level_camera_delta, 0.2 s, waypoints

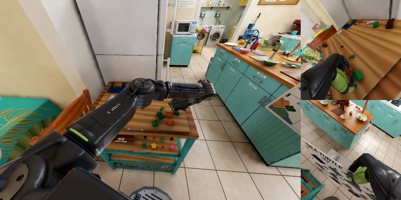R 640 71 134, -35 91 22, 93 32 18, 0, tips 15 40 124, 19 54 125, 4 54 125, -12 51 121, -27 51 109. L 166 460 433, 5 99 13, 94 0 -34, 15, tips 17 -26 107, 17 -68 107, 6 -43 74, -10 -40 66, -21 -39 60. Base. Head 24 41. Camera 1359, 0 66 75, 100 0 0

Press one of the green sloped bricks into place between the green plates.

R500499500500500500501t501517493i501485493m500498499r500498499l500500500 L503515499500499500501t500500500i500500500m500500500r500499500l499499499 B500500500
